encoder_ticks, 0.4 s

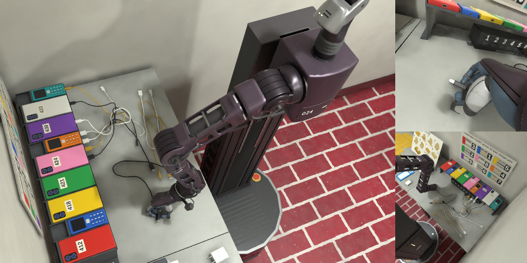R joints -7 65 -77 92 1 -73 -150, 106 -475 -2, 35 -25 -91, -50 -86 4, 9, tips 14 23 89, 15 54 91, 5 36 62, -8 34 56, -18 33 50. Torso joints 840. Base. Camera 575 -745 1450, -43 32 -84, 43 90 12
1964,2789,1172,3093,2056,1223,344,9,14,23,89,15,54,91,5,36,62,-8,34,56,-18,33,50,840,0,0,2048

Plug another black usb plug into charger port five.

1943,2828,1175,3117,2023,1313,401,11,14,23,90,14,56,91,4,37,63,-8,34,56,-17,33,50,840,0,0,2048
